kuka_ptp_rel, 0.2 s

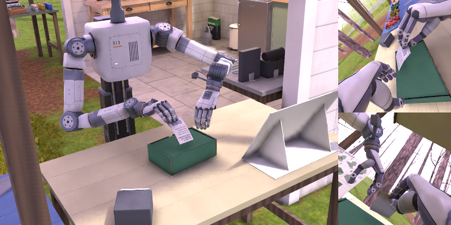R joints 13 15 -44 112 -47 -28 62, 560 29 179, 80 34 -50, 46 19 87, 0, tips 15 41 124, 21 52 125, 4 53 125, -12 49 121, -27 50 109. L joints 58 40 -54 90 78 -68 -20, 598 146 153, 0 0 -100, -51 86 0, 55, tips 15 -12 125, 21 -82 125, 4 -82 125, -12 -83 122, -27 -85 109. Torso joints 716. Base. Camera 1935 -630 880, -83 39 -40, 44 90 -5

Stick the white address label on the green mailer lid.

R: PTP_REL {A1 -3.19, A2 -1.13, A3 1.53, A4 -1.82, A5 -4.45, A6 3.14, A7 2.56}
L: PTP_REL {A1 1.76, A2 -5.44, A3 -1.83, A4 -4.16, A5 -1.65, A6 -0.94, A7 -0.10}
L: GRIP(55.8)
